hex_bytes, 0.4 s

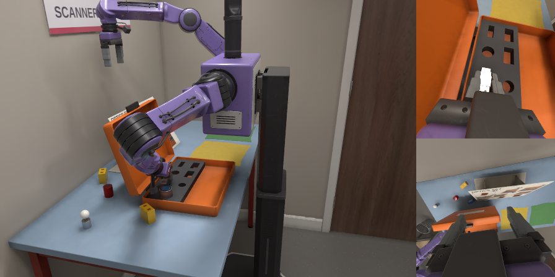R -409 158 1348, 0 100 0, 24 0 97, 94. L -185 588 1103, 19 68 71, 97 0 -26, 24. Base. Camera 1453, -1 36 93, 100 2 0

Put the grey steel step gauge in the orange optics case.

8008008008008008000007FF8017FB800800800DA2800800800
